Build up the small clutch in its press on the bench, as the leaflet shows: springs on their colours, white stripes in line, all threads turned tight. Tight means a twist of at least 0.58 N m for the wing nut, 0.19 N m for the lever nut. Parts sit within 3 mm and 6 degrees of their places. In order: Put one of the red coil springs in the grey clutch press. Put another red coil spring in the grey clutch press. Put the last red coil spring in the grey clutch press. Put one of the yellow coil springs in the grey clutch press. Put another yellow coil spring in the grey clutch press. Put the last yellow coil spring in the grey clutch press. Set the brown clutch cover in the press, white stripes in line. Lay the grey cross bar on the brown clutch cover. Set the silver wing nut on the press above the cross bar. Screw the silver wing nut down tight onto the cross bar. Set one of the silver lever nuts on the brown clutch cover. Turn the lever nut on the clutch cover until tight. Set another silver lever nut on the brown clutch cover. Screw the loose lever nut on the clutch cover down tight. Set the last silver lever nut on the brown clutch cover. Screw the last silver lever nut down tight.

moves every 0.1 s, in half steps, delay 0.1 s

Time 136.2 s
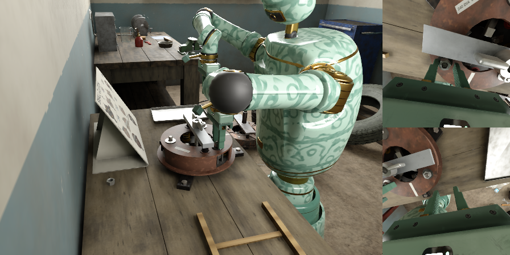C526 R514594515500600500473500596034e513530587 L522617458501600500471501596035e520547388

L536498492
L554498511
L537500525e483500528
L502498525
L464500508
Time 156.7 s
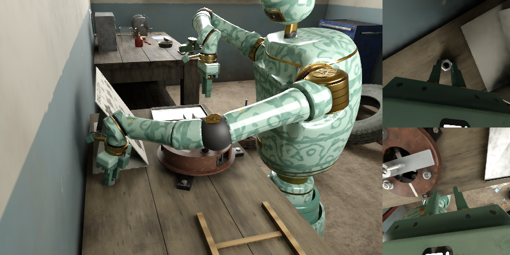C526 R514594515500600500474501596034e513530587 L435639437476597511541500591023e515578406

L514432513
L527416523e501458468
L546420534
L561432545
L571442552501498498500
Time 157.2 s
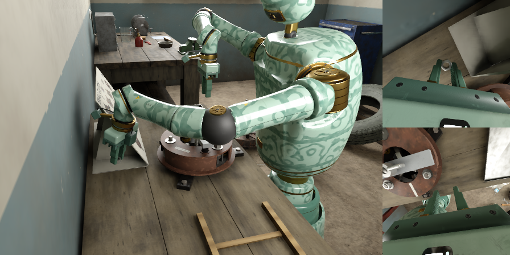C526 R514594515500600499474501596034e513530587 L442621443475596510541501591023e516570398

L575450553
L580456556
L583462555
L586468554
L589474551501498498500
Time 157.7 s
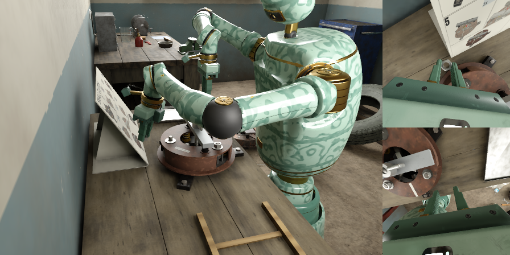C526 R514594515500600500474501596034e513530587 L463609457475596510540501592023e517563392

L586488547
L580502542
L555516529
L527522514
L510516507
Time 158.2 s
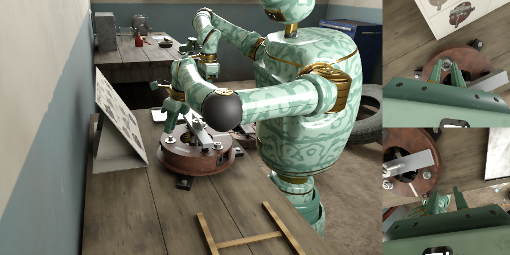C526 R514594515500600500474501596034e513530587 L482609467476596510539500592023e517558393

hold
hold
hold
L500502500
L500504500
L500510500
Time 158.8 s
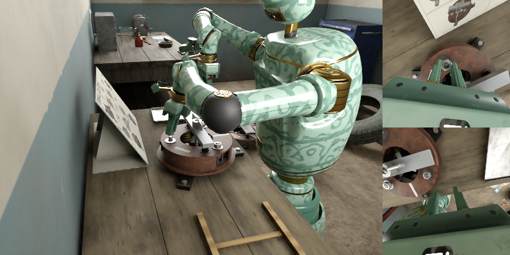C526 R514594515500600500474500596034e513530587 L482610468476597510540500592023e517560393

L502516501
L502518501
L500516500
L500512500
L502508501
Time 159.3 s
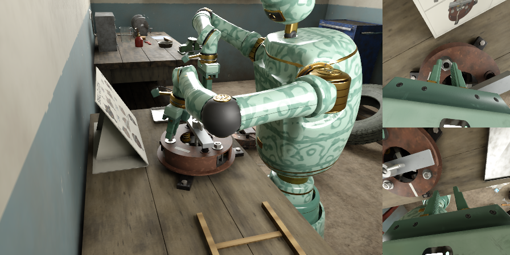C526 R514594515500600500474500596034e513530587 L482614468476597510540500592023e517562393

hold
hold
L500500500
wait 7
L500500500500500500511
hold
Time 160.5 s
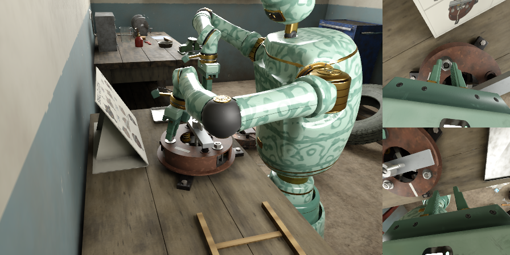C526 R514594515500600500474500596034e513530587 L482615468476597510540500592023e517563393

hold
L502498501
hold
L502502501497500492500
L503506499494500484500
L503504499489500475500
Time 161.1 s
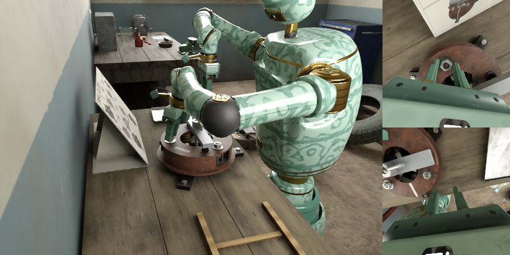C526 R514594515500600500474500596034e513530587 L482615468480598509540500592034e517562394

L503502499488500473500
L503500499489500475500
L503500499492498483500
L503500499497500492500
L502504501499500497500
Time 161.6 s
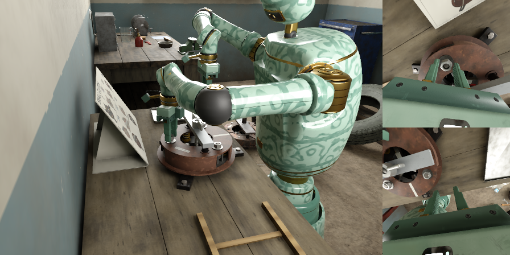C526 R514594515500600500474500596034e513530587 L483616468500600500539500592034e513559402

L506504507
L502500514
L488498517
L477498512
L478498499
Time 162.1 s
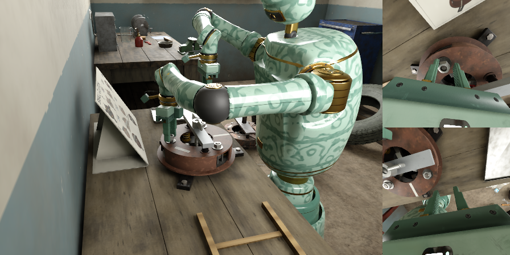C526 R514594515500600500474500596034e513530587 L481617470501600499539500592035e513559405

L491498481
L523498469
L549498474
L543498497
L517500516
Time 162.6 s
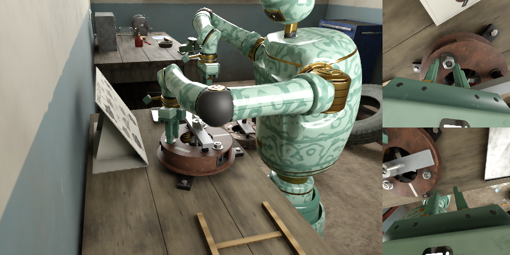C526 R514594515500600499474501596034e513530587 L485617466500600500539500592034e514559400

L478500530
L454500525
L461498504
L485498485
L522498470
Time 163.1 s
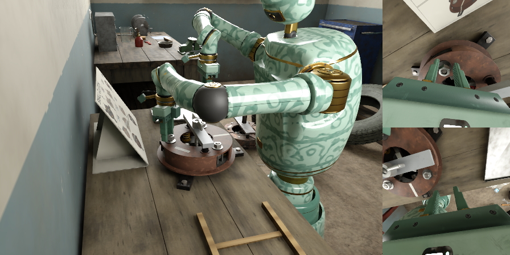C526 R514594515500600500474501596034e513530587 L479617469501600500539500592034e512559405

L550500476
L544500495
L517498516
L478498530
L454500525
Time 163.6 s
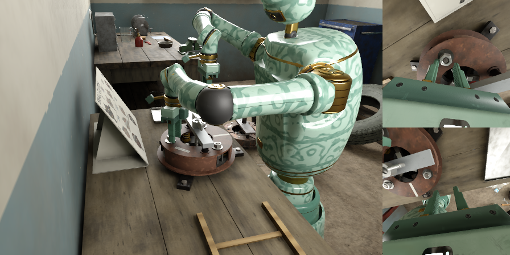C526 R514594515500600500474500596034e513530587 L486617468500600500539500592035e514558401

L461500504e494514517
L485500485
L522498470
L549498474
L544498495
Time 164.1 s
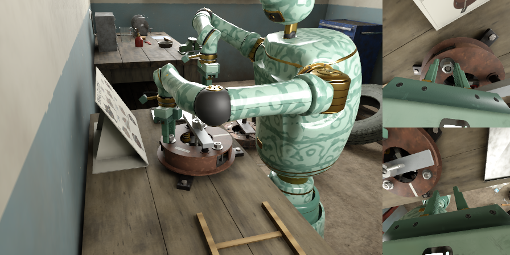C526 R514594515500600499474501596034e513530587 L483617467501600500539499592035e513560402

L519498517
L480500530
L452500524
L459498508
L485498485
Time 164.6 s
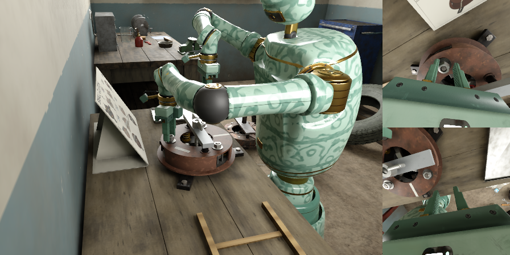C526 R514594515500600500474500596034e512530587 L480617470501600500539500592034e512559405

L523498469
L549500474
L542500495
L517500516
L480500530
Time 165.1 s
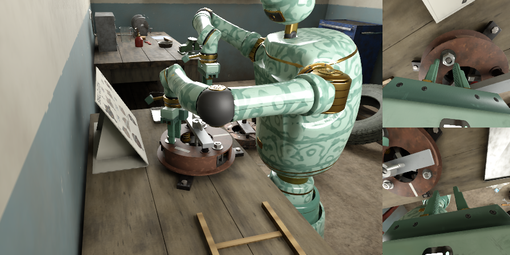C526 R514594515500600500474500596034e513530587 L487617466500600500539500592034e514559399

L454498525
L461498504
L485498485
L524498471
L550498476
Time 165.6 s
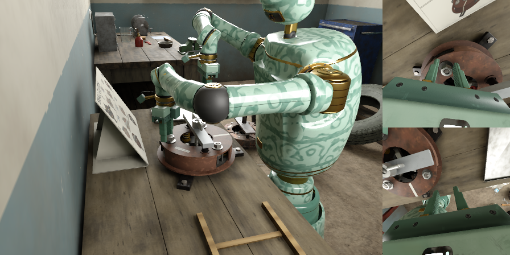C526 R514594515500600499474501596034e513530587 L480617468501600500539500592034e513559404

L542500495e506502481
L517500516
L480500530
L454498525
L460498506
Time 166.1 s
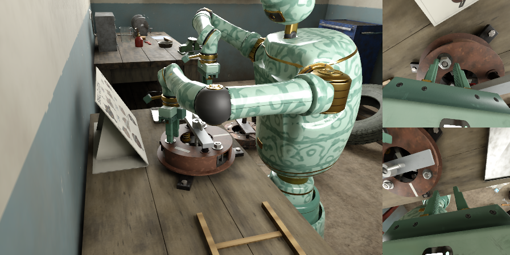C526 R514594515500600500474500596034e513530587 L483617469501600499539500592035e513559403

L485498485
L523498469
L549498474
L542498495
L517500516
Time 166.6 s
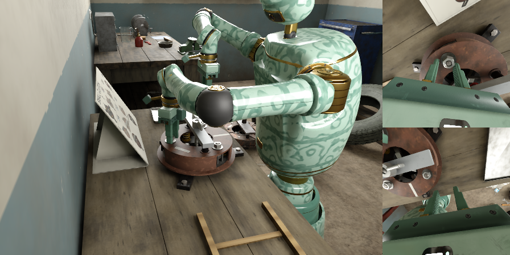C526 R514594515500600499474501596034e513530587 L485617466500600500539500592034e514559400

L480500530
L454500525
L460498506
L485498485
L522498470
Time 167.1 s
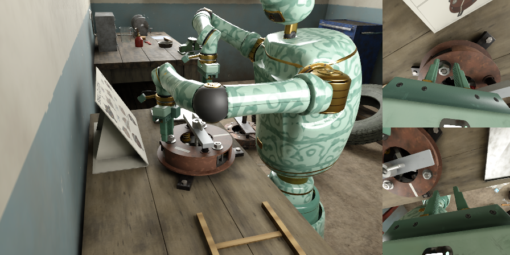C526 R514594515500600500474501596034e513530587 L479617469501600500539500592034e512559406

L547498473
L537498490
L514500502
L503500508
hold
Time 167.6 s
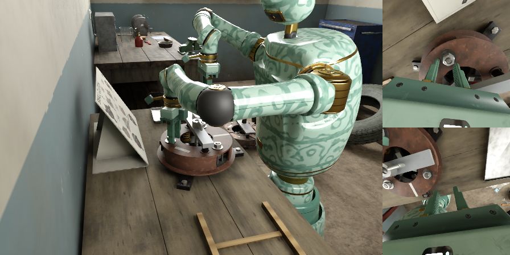C526 R514594515500600500474500596034e513530587 L486617466500600500539500592034e514558400

hold
hold
L506500505
L505500513
L480498520e493510525
L453498521
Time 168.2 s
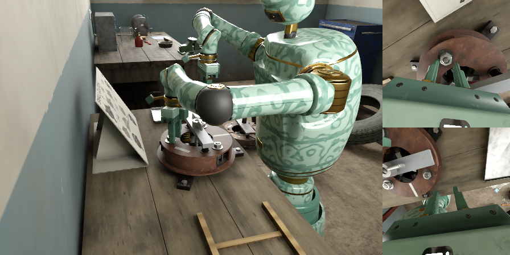C526 R514594515500600500474500596034e513530587 L487617468501600500539500592034e514558401

L459500508
L480500487
L518498471
L550498472
L545498492
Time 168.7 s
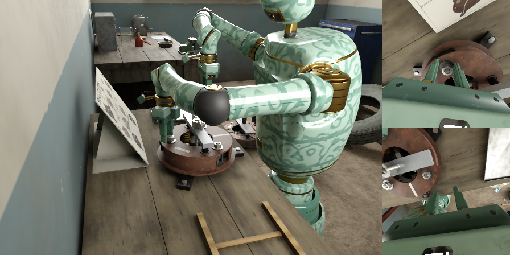C526 R514594515500600499474501596034e513530587 L481617467501600500539499592035e513560403

L520498513
L482500529
L455500528
L459498508
L481498485
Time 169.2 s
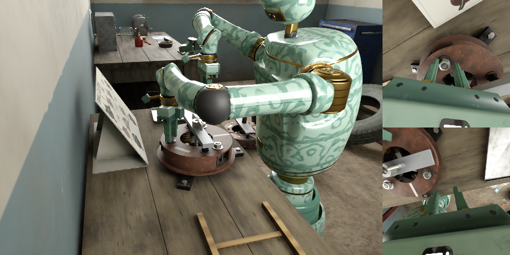C526 R514594515500600500473500596034e513530587 L482617469501600500539500592034e513559405

L520498470
L550500472
L543500493
L520498513
L482498529
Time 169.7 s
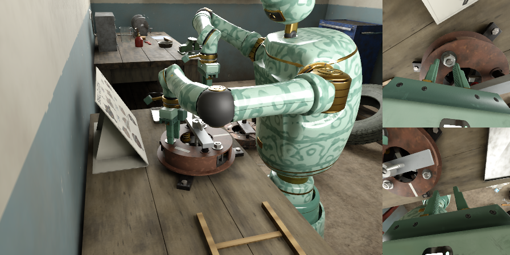C526 R514594515500600499474501596034e513530587 L486617466500600500539500592034e514559399

L455500528
L459500508
L482498486
L518498469
L547498473
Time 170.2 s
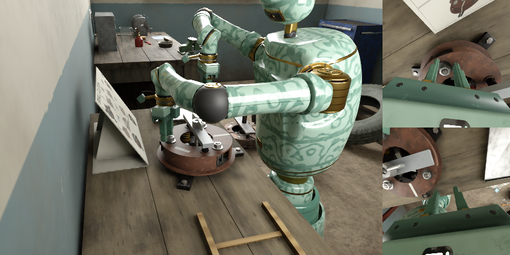C526 R514594515500600499474501596034e513530587 L479617468501600500539500592034e513559405

L544500494
L520498513e497504507
L483500528
L455500528
L457500507
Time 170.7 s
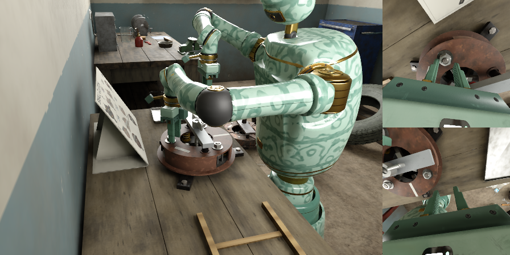C526 R514594515500600500474500596034e513530587 L485617468501600500539500592035e513559402

L481498485
L520498470
L549498474
L543500493
L520500513
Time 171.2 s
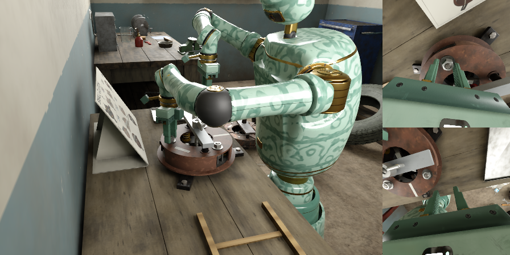C526 R514594516500600499474501596034e513530587 L484617466500600500539500592034e514559400

L482500529
L455498528
L460498506
L482498486
L520498470
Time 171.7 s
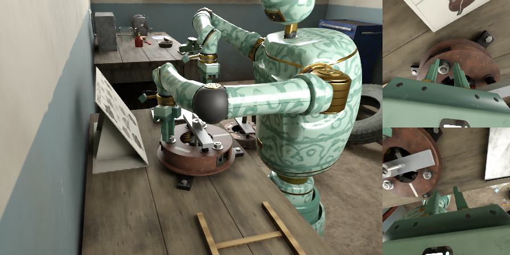C526 R514594515500600500474500596034e513530587 L480617470501600500539500592034e512559406

L547498473
L543498493
L522500514
L482500529
L455500528
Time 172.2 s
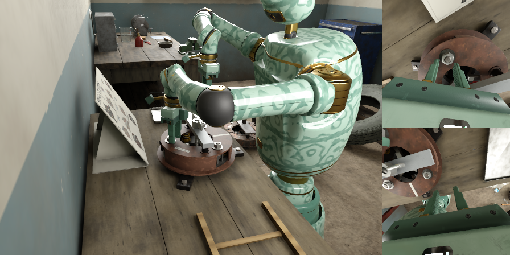C526 R514594515500600500474500596034e513530587 L487617467500600500539500592034e514559400

L461498513
L484498497
L497498492
hold
L501500498
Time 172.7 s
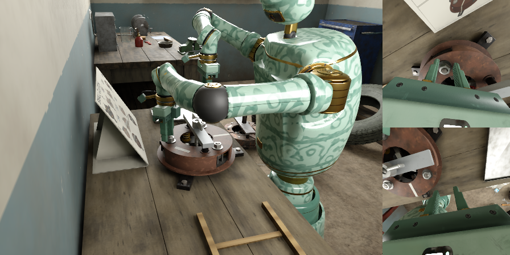C526 R514594515500600500474500596034e513530587 L480617469501600500539500592034e512559405

hold
hold
hold
L507498499500496500500
L512498497500492500500
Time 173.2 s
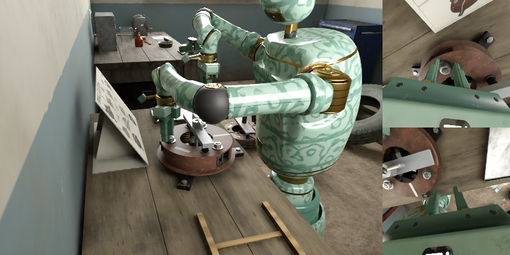C526 R514594515500600500474501596034e513530587 L480617469501600500539500592034e512559405

L515498496501492503500
L513498495501492503500
L509498495
hold
L502500501
